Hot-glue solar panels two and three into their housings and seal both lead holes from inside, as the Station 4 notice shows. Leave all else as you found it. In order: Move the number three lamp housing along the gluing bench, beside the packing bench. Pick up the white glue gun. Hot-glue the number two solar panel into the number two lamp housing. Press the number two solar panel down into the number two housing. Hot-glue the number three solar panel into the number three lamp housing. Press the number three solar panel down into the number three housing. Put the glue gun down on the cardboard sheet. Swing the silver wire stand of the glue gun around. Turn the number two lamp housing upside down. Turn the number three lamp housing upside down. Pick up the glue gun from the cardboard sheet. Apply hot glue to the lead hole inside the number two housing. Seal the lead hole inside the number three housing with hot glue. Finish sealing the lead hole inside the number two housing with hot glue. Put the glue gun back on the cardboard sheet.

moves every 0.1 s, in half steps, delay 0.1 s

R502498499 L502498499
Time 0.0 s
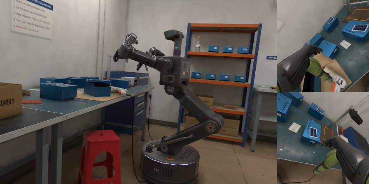C507 R507507784499600500414499551096t515488623i521606624m504606625r487607622l472604602e581484822 L461491704500600499587500450096t515512623i521394624m504394625r487393622l472396602e475475623

E510503
E535509
E569518
E600526
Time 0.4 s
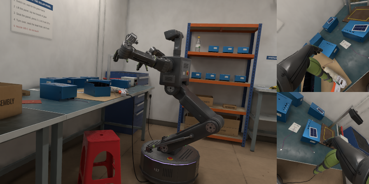C507 R507507784499600500414499551096t515488623i521606624m504606625r487607622l472604602e581484822 L461491704500600499586499450096t515512623i521394624m504394625r487393622l472396602e475475623

E619532
E620532
E603527
E570518
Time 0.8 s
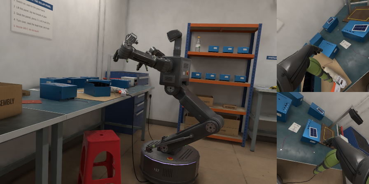C507 R507507784500600500414499551096t515488623i521606624m504606625r487607622l472604602e581484822 L461491704500600499587499450096t515512623i521394624m504394625r487393622l472396602e475475623

hold
hold
hold
hold
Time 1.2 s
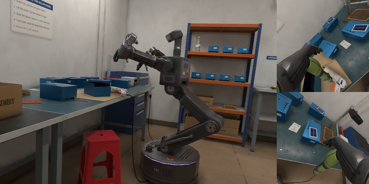C507 R507507784500600500414499551096t515488623i521606624m504606625r487607622l472604602e581484822 L461491704500600499587499450096t515512623i521394624m504394625r487393622l472396602e475475623

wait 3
Lt500502500i500497499m500499500
Lt500508496i500490495m500494497r500497499l500499499
Lt500516491i500483489m500487492r500492495l499494496
Lt503520487i500480485m500480486r500482488l498487490
Lt500516487i500485487m500485488r500480486l498483486
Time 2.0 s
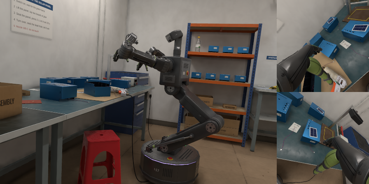C507 R507507784500600500414499551096t515488623i521606624m504606625r487607622l472604602e581484822 L461491704500600499587499450096t515520619i521386621m504388622r487390620l472396602e475475623

Lt501510491i500491491r500486489l498485485
Lt498504495m500494495r500493494l499491490
Lr500497497l500496495
Lr500498498l499497496
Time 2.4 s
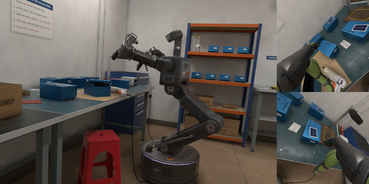C507 R507507784500600500414499551096t515488623i521606624m504606625r487607622l472604602e581484822 L461491704500600499586499450096t516536607i521371607m504373610r487371606l470378587e475475623

R506498503500492500500 L490504501500496500500
R509500507500482500500 L470512501500492500500
R513502513500470500500 L444524503500486500500
R517502516500460502500 L419536505500480502500
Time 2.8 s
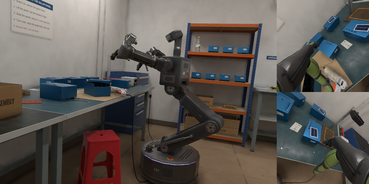C507 R508508785500600500411500546096t515488623i521606624m504606625r487607622l472604602e583485823 L458492704500600499588499452096t515536606i521371607m504370608r487369604l470377586e475475624

R520504518500456502500 L403544505500478502500
R520504520500454500500 L397546505502476502500
R520504520498454500500 L399546505502476502500
R520502518498454500500 L401544505502476502500e490512527
